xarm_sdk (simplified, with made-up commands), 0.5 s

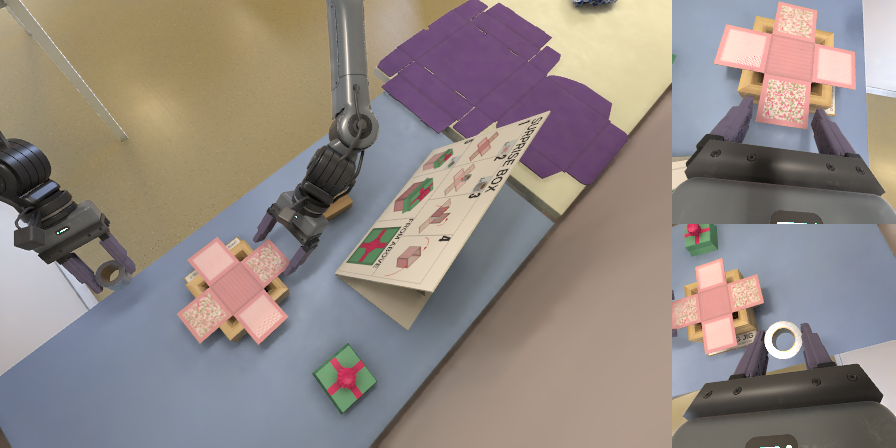R 232 -369 130, 65 4 -76, 6 -100 0, 47. L 328 -111 69, 12 -68 -73, -99 -17 -1, 83. Base. Camera 549 -170 726, -29 27 -92, 56 82 7
right.set_servo_cartesian([232.1, -369.4, 130.0, 180.0, -40.9, 3.3])
right.set_gripper_position(421)
left.set_servo_cartesian([327.5, -111.5, 68.9, -179.1, -43.5, -80.8])
left.set_gripper_position(752)
base.move(0.0, 0.0, 0.0)

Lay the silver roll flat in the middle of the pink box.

right.set_servo_cartesian([237.9, -361.2, 128.4, 179.9, -40.9, 3.6])
right.set_gripper_position(367)
left.set_servo_cartesian([310.3, -102.5, 93.0, -158.9, -41.1, -100.1])
left.set_gripper_position(80)
